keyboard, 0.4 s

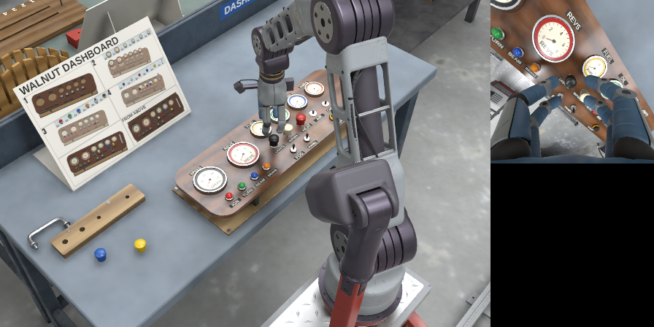R 63 1035 1076, 2 100 1, -12 0 99, 38, tips 18 -27 147, 18 27 146, -18 26 146, -18 -27 147. Base. Camera 1184, 0 74 67, 100 0 0

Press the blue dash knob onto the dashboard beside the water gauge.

> a83 f7 s63 q8
